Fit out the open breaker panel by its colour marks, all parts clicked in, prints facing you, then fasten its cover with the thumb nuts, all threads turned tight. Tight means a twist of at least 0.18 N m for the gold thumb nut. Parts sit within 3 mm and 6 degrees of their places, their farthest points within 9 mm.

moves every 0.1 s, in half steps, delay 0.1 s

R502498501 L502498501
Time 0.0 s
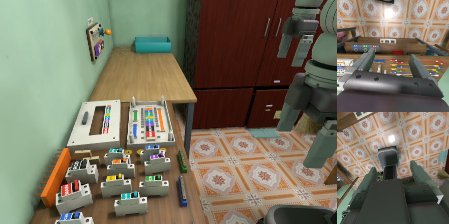C531 R604550416500600500503500600094e660452422 L562563322499600500497500400094e623474326

R502492501 L502492501
R503480499e500482500 L502478501e500482500
R504464500e498464499 L502462501e500464500
R502452501e497454501 L503452499e498456499
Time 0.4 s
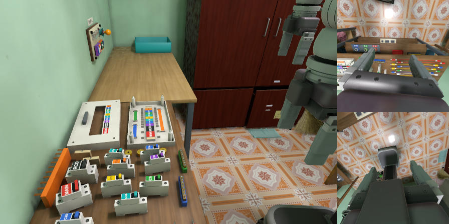C531 R604546416500600500503500600094e660449422 L562559322499600500497500400094e624470326

R502452501e500456500 L504452500e500458500
R502460501e497460501 L502458501e498460499
R503474499e494470499 L502474501e496472500
hold
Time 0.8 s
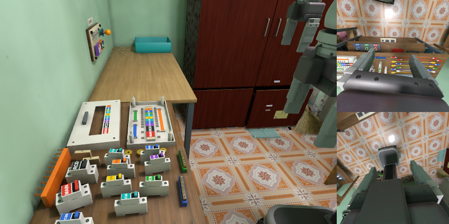C531 R604538416500600500503500600094e660440422 L562551322499600500497500400094e623461326

R502498501
hold
hold
hold
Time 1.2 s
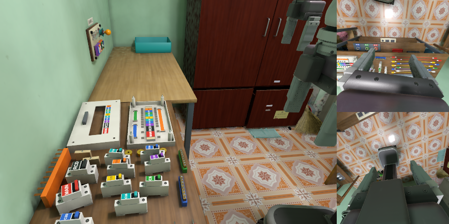C531 R604538416500600500503500600094e660440422 L562551322499600500497500400094e623461326

B501500498
B505502492
B512504483
B520506474
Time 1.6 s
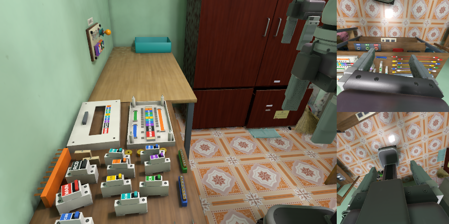C531 R604537417500600500505500600094e658440422 L559551324499600500495500400094e620461327

B527508464
B533510455
B538511448
B544512441
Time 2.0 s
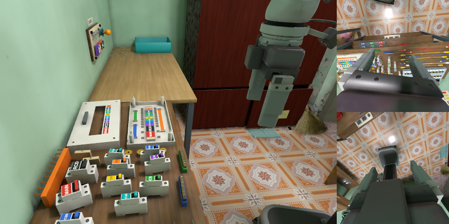C531 R595538426500600500518500598094e651440424 L540551339499600500482500402094e600461334

B548513434
B552514428
B556515423
B559515420
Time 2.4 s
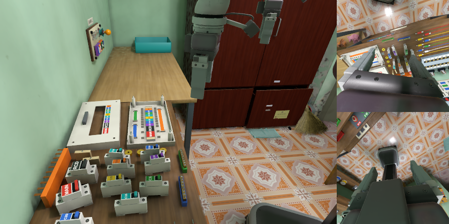C531 R585538442500600500538500592094e639440428 L513551369499600500462500408094e571461352

B560515419
B561515417
B561515417
B560515419
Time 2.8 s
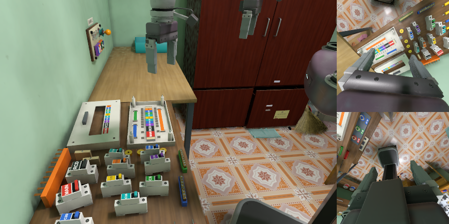C531 R578538463500600500559500580094e627440437 L490551410500600500441500420094e543461379

B558515421
B555515424
B552514428
B548513435
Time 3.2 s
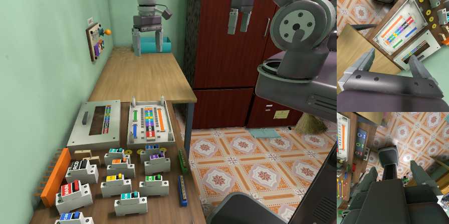C531 R576538484500600500576500565094e619440447 L478551452500600500424500435094e523461409

R505498499 B543512441
B537510449
B531509456
B525508465
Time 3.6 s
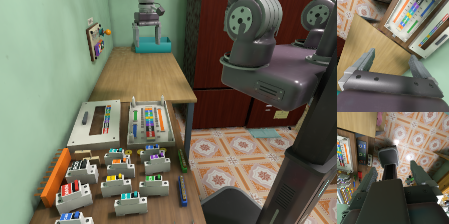C531 R578538498500600499585500552094e614440455 L476551482500600500415500448094e514461433

B519506474
B512503484
hold
hold
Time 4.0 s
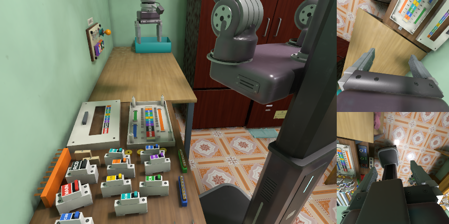C531 R579538503500600499588500548094e613440458 L477551492500600500412500452094e512461441

hold
hold
hold
hold
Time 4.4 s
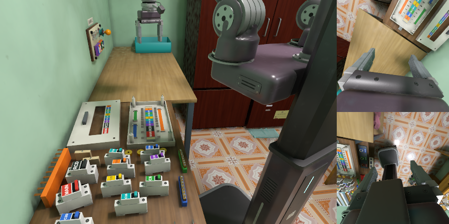C531 R579538503500600500588500548094e613440458 L477551492500600501412500452094e512461441

hold
hold
hold
B500498498
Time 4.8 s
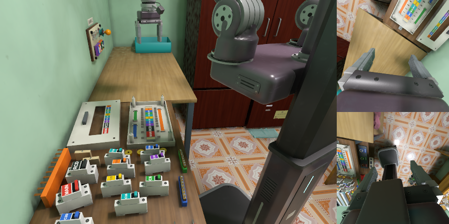C531 R579538503500600500588500548094e613440458 L477551492500600501412500452094e512461441

B501494493
B502491491
B502494494
hold
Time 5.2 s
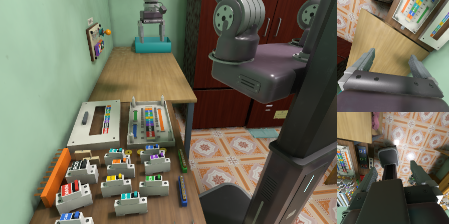C531 R584538506500600499589500546094e616440459 L482551497499600500411500454094e514461445

hold
hold
hold
hold
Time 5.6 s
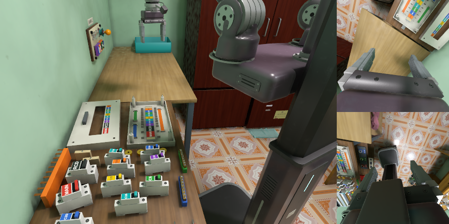C531 R583538504500600500589500546094e616440459 L480551495500600501411500454094e514461444

hold
L507506483500488500460
L510514462500478500460
L512518447500470500460
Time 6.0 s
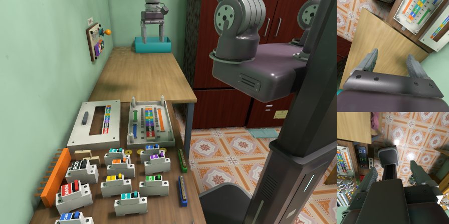C531 R583538505500600499589500546094e616440459 L482553492500600501415500447053e515460443

L512520443500464500480
L513522441500462500500
L514524444500464500500
L515524442497464501500
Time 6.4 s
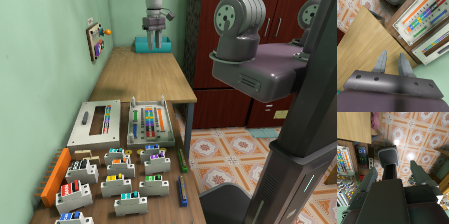C531 R583538505500600500589500546094e616440459 L484558480500600501432501427033e515456438

L515522442497462501500
L515522442500462500500
L513522441500464500500
L513522441500464500500
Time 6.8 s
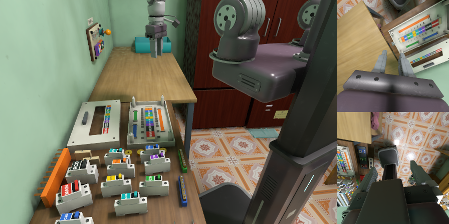C531 R583538505500600500589500546094e616440459 L487563468499600501455500411033e516453433

L515522442500464500500
L515524442498462499500
L514522444498462499500
L514522444500464500500
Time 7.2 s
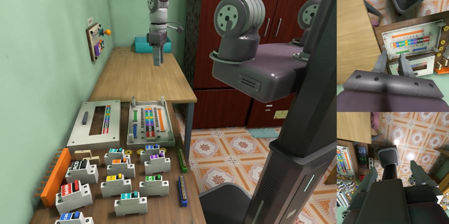C531 R583538505500600500589500546094e616440460 L489569456500600500481500402033e515453429

L515524442499464502500
L515524442497462501500
L515522442498462499500
L515522442500464500500
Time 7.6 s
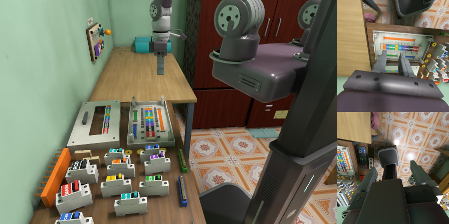C531 R583538505500600500589500546094e616440460 L492574444500600500509500400033e512453426

L515524442500464500500
L515524442500464500500
L514522444499464502500
L517522443499464502500
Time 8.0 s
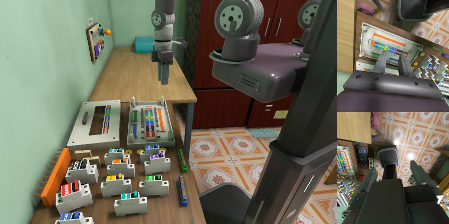C531 R583538505500600500589500546094e616440460 L495580432500600500535500406033e509455422

L518522441500462500500
Re500498500 L515522442500462500500e494520466
L517522443500462500500e497522461
L519522444500464500500
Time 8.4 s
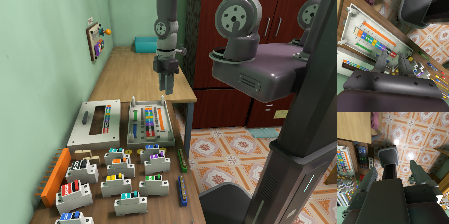C531 R583538505500600499589500546094e616440460 L498585420500600500560500420033e506459416

L519522444500464500500
L517524443500464500500
L519524444498464499500
L519522444498462499500
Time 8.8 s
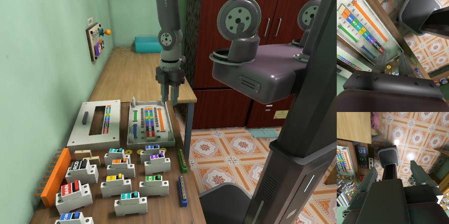C531 R583538505500600500589500546094e616440459 L502591408501600500579500439033e500464408

L520522442497462501500e463528451
L521524443499464502500e465532445
Re500498500 L521524443499464502500e477532436
L522524441497462501500
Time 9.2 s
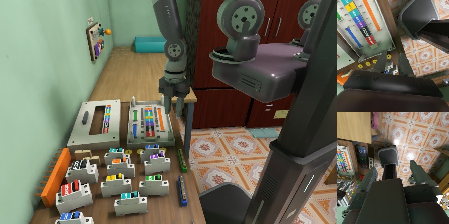C531 R583538505500600500589500546094e616440460 L505596395500600501593500463033e493471395

L522524441497462501500
L524526442500464500500
L524526442500464500500
L522528441498464499500
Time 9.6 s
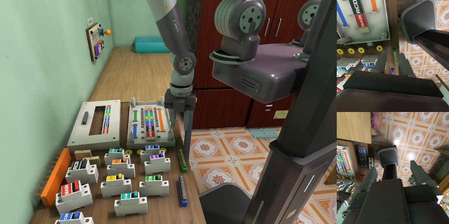C531 R583538505500600500589500546094e616440460 L510602383500600501600500490033e493478376

L521530443497464501500
L517530454497470501500
L515526467498480499500
L508516482498490499500
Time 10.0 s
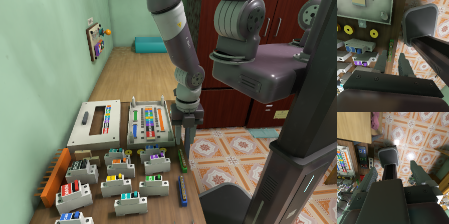C531 R583538505500600500589500546094e616440460 L514608373500600501599500512033e497485361

hold
hold
hold
hold
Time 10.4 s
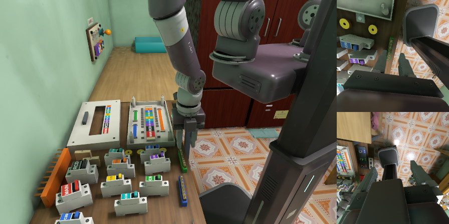C531 R583538505500600500589500546094e616440460 L514609372500600500599500513033e498486360

hold
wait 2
L496514491
L491532483
L492548486
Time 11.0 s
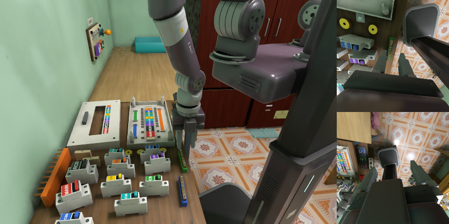C531 R583538505500600500589500546094e616440460 L514611371500600500599500513033e497489359

L495556493
L499552497
L503540499
L502522501
